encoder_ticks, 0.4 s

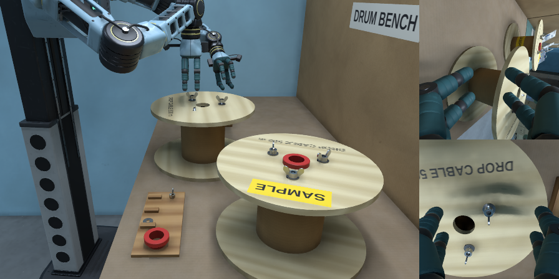R joints 52 21 -63 105 -122 108 153, 413 -42 1047, 0 0 -100, -12 99 0, 112, tips 19 -64 131, 19 64 132, -19 64 131, -19 -64 131. L joints 64 60 -95 92 -36 28 -92, 521 152 1004, 32 -78 -54, 10 -54 84, 38, tips 19 27 131, 19 -27 131, -19 -27 131, -19 27 131. Torso joints 851. Base. Camera 571 -1084 1299, -9 91 -40, 100 10 0
2645,2289,1335,3244,658,3276,3789,112,19,-64,131,19,64,132,-19,64,131,-19,-64,131,2777,2730,971,3095,1640,2369,1005,38,19,27,131,19,-27,131,-19,-27,131,-19,27,131,851,0,0,2048

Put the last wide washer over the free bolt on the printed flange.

2664,2419,1317,3320,721,3233,3672,77,19,-44,131,19,46,131,-19,44,130,-19,-44,130,2778,2731,970,3096,1638,2367,1006,38,19,28,131,19,-28,131,-19,-28,130,-19,27,131,851,0,0,2048
